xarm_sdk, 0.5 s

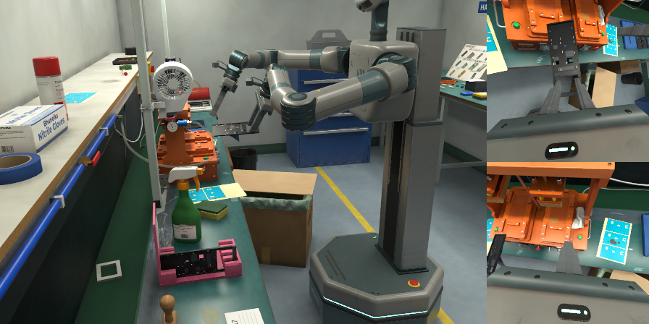R 689 -256 194, 49 12 -86, 0 -99 -14, 0. L 548 -40 178, 32 -42 -85, -1 -90 44, 34. Base. Camera 784 1659 632, -11 -94 -33, -99 13 -3
right.set_servo_cartesian([689.4, -255.6, 193.6, -170.5, -29.0, -4.8])
right.set_gripper_position(0)
left.set_servo_cartesian([547.6, -40.0, 177.6, 152.8, -17.2, 7.8])
left.set_gripper_position(228)
base.move(0.0, 0.0, 0.0)

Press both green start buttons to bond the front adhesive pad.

right.set_servo_cartesian([723.0, -287.4, 176.1, -179.9, -29.8, 0.0])
left.set_servo_cartesian([595.5, -33.9, 168.4, 176.6, -20.3, 0.1])
left.set_gripper_position(277)
base.move(0.1, -0.1, 0.0)
